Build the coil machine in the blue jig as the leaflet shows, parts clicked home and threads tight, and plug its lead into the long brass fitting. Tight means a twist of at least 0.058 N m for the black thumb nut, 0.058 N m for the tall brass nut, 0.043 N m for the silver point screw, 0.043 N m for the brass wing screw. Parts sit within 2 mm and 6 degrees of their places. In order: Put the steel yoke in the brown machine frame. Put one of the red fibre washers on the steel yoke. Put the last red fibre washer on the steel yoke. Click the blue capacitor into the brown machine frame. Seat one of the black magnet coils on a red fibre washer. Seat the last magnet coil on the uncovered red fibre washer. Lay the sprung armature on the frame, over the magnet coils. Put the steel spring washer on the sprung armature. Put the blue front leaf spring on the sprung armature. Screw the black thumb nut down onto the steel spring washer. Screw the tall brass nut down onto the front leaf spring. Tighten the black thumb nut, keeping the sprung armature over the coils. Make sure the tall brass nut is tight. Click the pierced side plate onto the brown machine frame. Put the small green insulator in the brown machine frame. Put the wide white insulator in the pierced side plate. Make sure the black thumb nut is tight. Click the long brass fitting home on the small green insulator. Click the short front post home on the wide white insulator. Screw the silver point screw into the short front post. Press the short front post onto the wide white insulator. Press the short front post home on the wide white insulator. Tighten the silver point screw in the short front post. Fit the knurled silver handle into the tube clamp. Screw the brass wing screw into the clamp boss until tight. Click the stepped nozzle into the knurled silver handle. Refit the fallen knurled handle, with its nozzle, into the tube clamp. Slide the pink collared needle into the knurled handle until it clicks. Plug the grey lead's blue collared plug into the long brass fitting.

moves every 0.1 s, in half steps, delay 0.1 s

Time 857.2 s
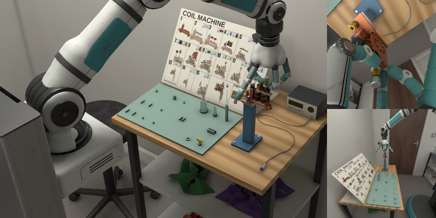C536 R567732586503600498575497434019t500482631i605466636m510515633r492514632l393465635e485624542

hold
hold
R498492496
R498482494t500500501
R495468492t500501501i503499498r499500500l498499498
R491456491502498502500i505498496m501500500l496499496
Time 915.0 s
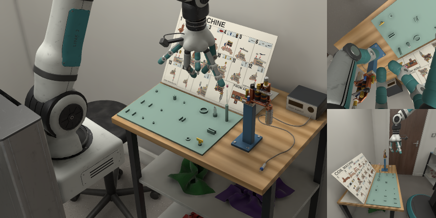C536 R514721593500600500563499577022t500481646i613463629m511516646r488515646l389464631e451607532

R500548496e502544504
R500546496e502544502
R500542496e500544500
R500540498e500544500
R500540498e500542500
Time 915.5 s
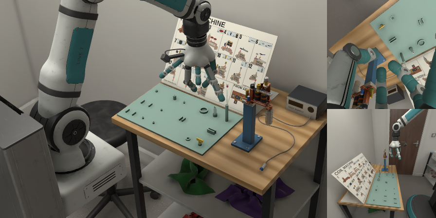C536 R514732593500600500563499577022t500481646i613463629m511516646r488515646l389464631e451616532

R500542498e500542502
R500540496e500542500
R498540496e500542500
R498538498e500542500
R500540498e500542502
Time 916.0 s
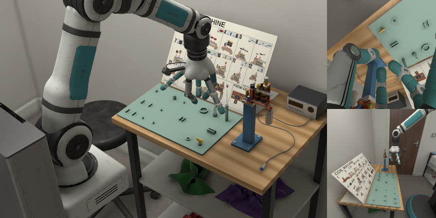C536 R514744592500600500563499577022t500481646i613463629m511516646r488515646l389464631e451627532

R500540498e500542500
R500542498e500542500
R500538498e500542500
R500538496e500542500
R500540496e500542500
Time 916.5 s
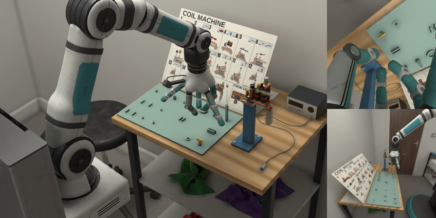C536 R514755593500600500563499577022t500481646i613463629m511516646r488515646l389464631e451639532

R500540498e500542500
R500538498e500542500
R500540498e500542500
R500540498e500542500
R500540498e500542500
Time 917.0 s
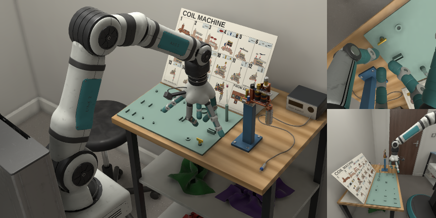C536 R514767593501600500563499577022t500481646i613463629m511516646r488515646l389464631e451652532

R500538498e500542500
R500538498e500542500
R500534498e498540498
R500526498e496536496
R500514498e498524498
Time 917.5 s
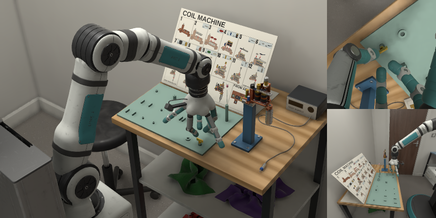C536 R514777593500600500563499577022t500481646i613463629m511516646r488515646l389464631e451661532

R500506498
hold
hold
hold
hold
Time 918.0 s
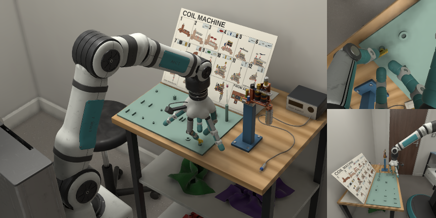C536 R514779593501600500563499577022t500481646i613463629m511516646r488515646l389464631e451664532

R498518496500502500500
R498534496
R500534498
R500520498
R498508498
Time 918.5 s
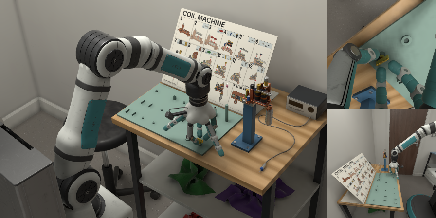C536 R514785593500600500564500577022t500481646i613463629m511516646r488515646l389464631e453665534

hold
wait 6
Rt500503500m498498500r502498500
Rt500504500m497496500r503497500
Rt500504500
Rt500504500m497496500r503496500
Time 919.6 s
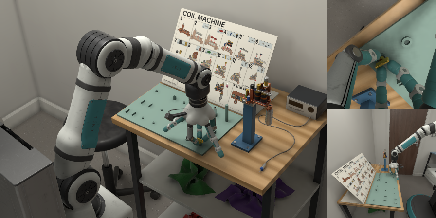C536 R514785593501600500564500577016t500484646i613463629m509513647r491513646l389464631e453665534

Rt500504500m497496500
Rt500504500m497496500r503496500
Rt500504500m497496500r503496500
Rt500504500m497495500r503496500
Rt500504500m496495501r504496500
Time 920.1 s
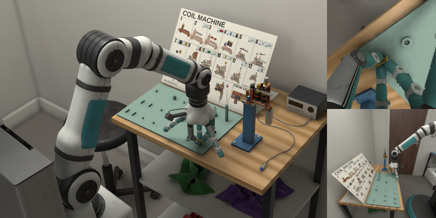C536 R514785593501600500564500577005t500490647i613463629m507508648r493509647l389464631e453665534

Rt500501500m496495501r504496501
Rt500505496i498501502m496495495r504496496l499500499
Rt500510493i495502505m493492491r507492492l502501502
Rt500514491i494502505m492490489r507490490l506502505
Rt500512493i494502505m493490492r506491493l507502506
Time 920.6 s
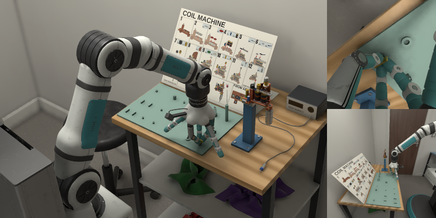C536 R514786593501600500564499577002t500491646i611464631m506507647r495507647l390465632e453665534

Ri494502505l507502506
Ri494502505r506490494l506502505
Ri494502505
Ri494502504
hold
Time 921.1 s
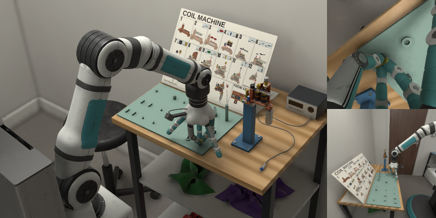C536 R514786593501600500564499577002t500492645i602467639m506507647r495508647l399467640e453665534

R498490498
R498478498t500511493i497501502r506490493
R500476496i496501503
R500486498
Ri499500500
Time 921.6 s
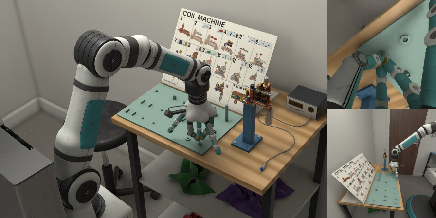C536 R514782592501600500564499577001t500492645i597469642m506507647r495507647l401468640e452664533

R500498498i503499498
hold
R502494496i500500499m494489493
R502488496t500512493i499500500
R507482490
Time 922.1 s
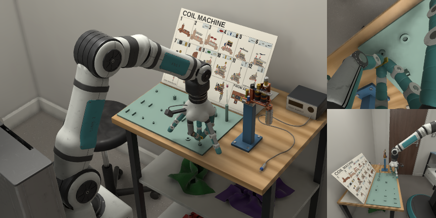C536 R514781592501600500564500577001t500492645i596469642m506507647r495507647l401468640e451664532

R517476481i496501502
R534466468
R549454455
R551452451503486490500i496501502
R539462457506462474500
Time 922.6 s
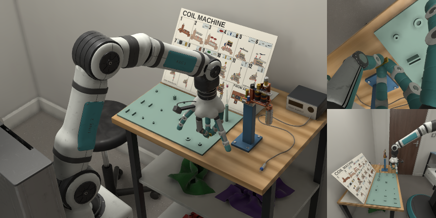C536 R524772584503600502561497579001t500493645i592470644m506507647r495508647l401468641e450662527

R526472466508444461500
R520476473505438456500
R519480477501436454500
R517482479497438454500
R517484479493438456500
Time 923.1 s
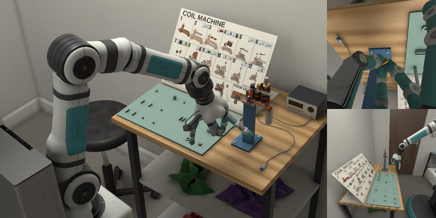C536 R530766577536592516505481598001t500493645i590470645m506508647r495508647l401468641e436658515

R517484481491440454500t500512492i499501500m495490493
R517484481489442453500
R515484481485442453500
R515486483483446455500
R515488485483454457500
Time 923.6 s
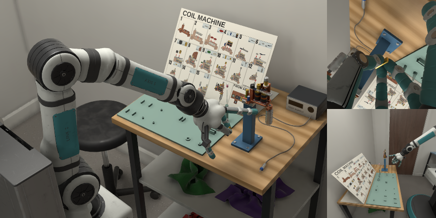C536 R535762573557576530453500588001t500493645i589471645m506508647r495508647l401468641e429657510

R517488485483458459500
R515488485483460461500
R515488485483464461500
R515488485481464457500
R519486485477462451500
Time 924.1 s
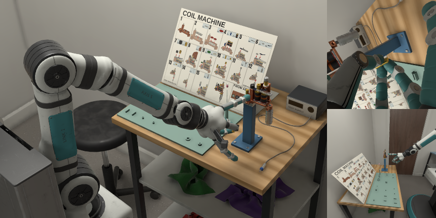C536 R540758571569556545430539559002t500493645i589471645m506508647r495508647l401468641e427657508

R523486484474458446500
R525484484474458442500
R525486486474462442500
R529484488474464440500
R532484492476466435500
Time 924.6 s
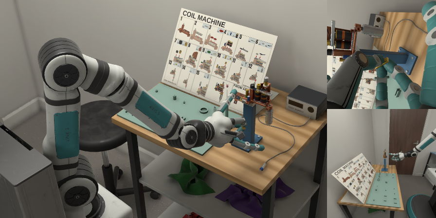C536 R546754568573534559444579524001t500493645i589471645m506508647r495508647l401468641e433657510

R536482494478468433500t501512492m495490494r505489493
R538482496480472433500
R540484501484476439500
R537488508489480449500
R531492518496488470500
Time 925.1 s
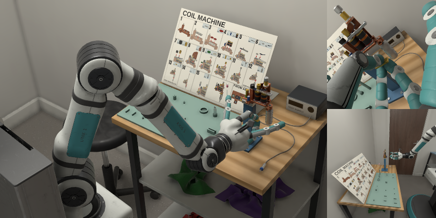C536 R556749568566504575499600496002t500493645i589471645m506508647r495508647l401468641e458663512

R523496521499496488500
R511496513
hold
hold
Rt501512492m495490495
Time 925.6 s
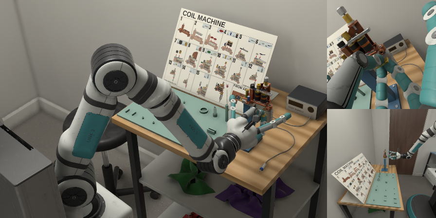C536 R559748571565501576505600495002t500493645i589471645m506508647r495508647l401468641e461664513

Rt501512492
Rt501512491
R500498504t501513492
R505500508t501512492m495490494
R505500508t501512492
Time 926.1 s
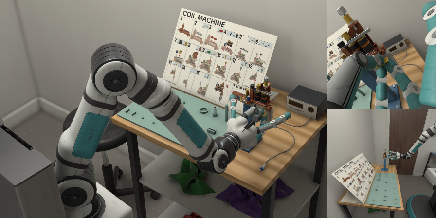C536 R560748572565501576505600495001t500494645i589471645m506508648r495508647l401468641e462665514

R502500506t501512492
R500498502t501512492
Rt501512492
R500498498t501513492
Rt501513492
Rt501513492
R500500498t501512491
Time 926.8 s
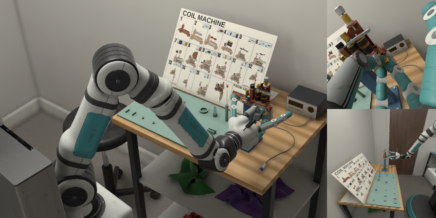C536 R561748573565501576505600495002t500494645i589471645m506508648r494508647l401468641e462665514

R504500498t501512491
R504500498t501512491
Rt501512492
Rt501512492
Rt501512492
Rt501512492
Rt501512492
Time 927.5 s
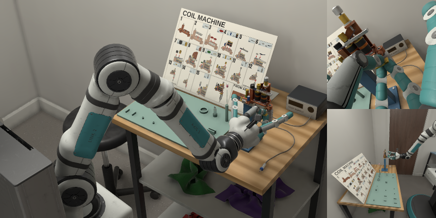C536 R561749573565501576505600495001t500494644i589471645m506508648r495508647l401468641e463665514

Rt501512492
Rt501512492
Rt501512492
Rt502512492
Rt502512492
Rt502512492
R498498500t502512492
Rt502512492
R498498500t502512492
R500498500t502512492
R500498502t502512492m495490493
R500498502t502512492
R500498502t502512492
R500498500t502512493
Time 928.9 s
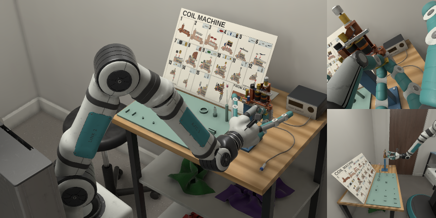C536 R562749574565501576505600495002t500494644i589471645m506508648r495508647l401468641e463665515

Rt502512493
Rt502512492
Rt502512492
Rt502512492
R500496500t502512492
Rt502512492r506489493
R502496500t502512492
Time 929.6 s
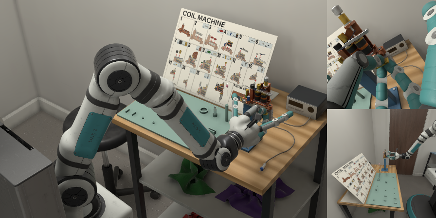C536 R562748574565501576505600495002t500494644i589471645m506508648r495509647l401468641e463665515

R502496500t502512492
Rt502512492
R500498502t502512492m490488491r507489493
Rt502512492
Rt502512492
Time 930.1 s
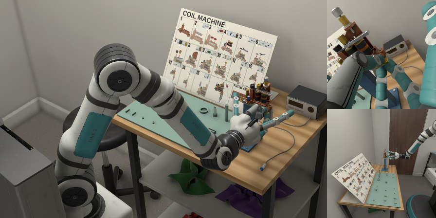C536 R562748575565501576505600495001t500493645i589471645m505508647r495508647l401468641e463665515

Rt502512493
Rt502512492
Rt502512492
Rt502512492r508490492
R500498500t502512492
Rt502512492m490489491
Rt502512492
Rt502511493m490489492
Rt502511493
R500498500509500509500t502511493r509490492
R500498500535500540500t502511493m490489491
R500498500558500566500t502511493
R500498500567500580500t502511493r508489492
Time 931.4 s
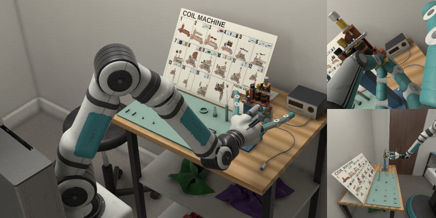C536 R562748575564501576492600506001t500493645i589471645m505508647r495508647l401468641e463665515

R500498500567500582500t502511493
R500498500567500580500t502511493
R500498500567500580500t502511493
R500496500569500582500t502511493
R500496500569502582500t502511493
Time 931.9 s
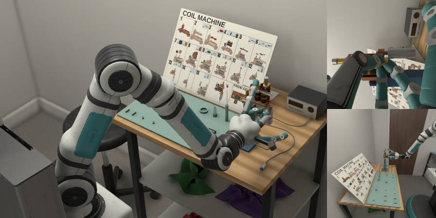C536 R562748575564500577433549556001t500493645i589471645m506508647r495508647l401468641e464666515

R500498500567500582500t502511493
R500496500567500580500t502510494m490488491
R500496500567500580500t502511494
R500496500567500582500t502511493m489489491
R500498500569500582500t502511493
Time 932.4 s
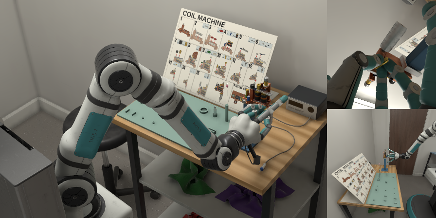C536 R562748575564500577436446554001t500493645i589471645m506507647r496508646l401468641e464666515

R500498500569502580500t502511493
R500498500567500580500t502511493
R500496500567500582500t502511493m489490491
R500498500567500582500t502511493m492489492r507490493
R500498500567500580500t502511493
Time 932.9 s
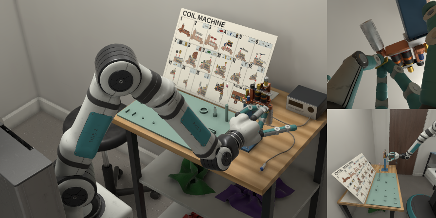C536 R562748575565500576499400501001t500493645i589471645m505507647r495508646l401468641e463666515

R500498500569500580500t502511493
R500498500569500582500t502511493
R500498500567500582500t502511493
R500498500567500580500t502511493r506489493
R500498500569500580500t502511493
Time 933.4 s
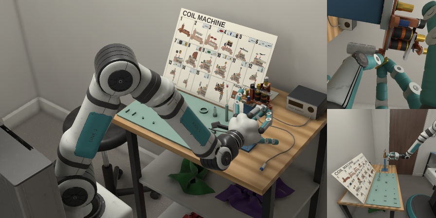C536 R562748575565500576558435451001t500492645i589471645m506507647r495508646l401468641e463665515

R500498500569500582500t502511493
R500498500567500582500t502511493
R500498500567500580500t502511493
R500498500569500580500t502511493
R500498500569500580500t502511493r507489492
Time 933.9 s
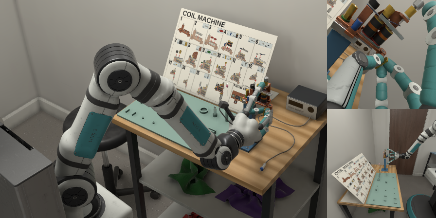C536 R562748575565500576571536439001t500493645i589471645m506507647r495508647l401468641e463666515

R500498500567500578500t502511494
R500498500546500555500t502510494
Rt502510494
Rt502511493
Rt502511493
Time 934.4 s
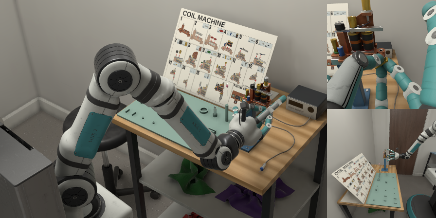C536 R562748575565501576542583464001t500492646i589471645m506507647r495507647l401468641e463665515

Rt502510493
R498496498t502510494
R496496496t502510494
Rt502510494m491489491
Rt502510494
Rt502510494r508488492
R496498496t502510494
Rt502509495m493490493r507490493
Rt501504498m497496497r503496497l499500500
R498496498t500500499m500501500r500500499
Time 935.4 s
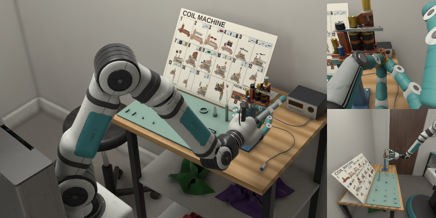C536 R562748575565501576542583463002t500492646i589471645m506507647r495508647l401468641e463665515

Rt500499500r499500500
Rm500500499r499500500
Rt500499500m500500499r500500499l501500501
Rt500497500m501501499r499501499
Rt500494500i506498497m503505499r496504499l497499498
Rt500490500i513496493m505507499r495507499l493497494
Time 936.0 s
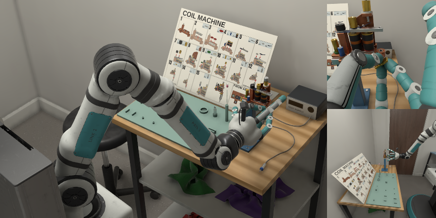C536 R562748574565501576542583463008t500489646i589471645m508510647r493510647l401468641e463665515

Rt500488501i513496492m506509500r494508500l491497493
Rt500487501i513496491m507510500r493509500l494498495
Rt500489501i511496492m506509501r494509501l495498496
Rm504506500l495499496
Ri506498495l494498495
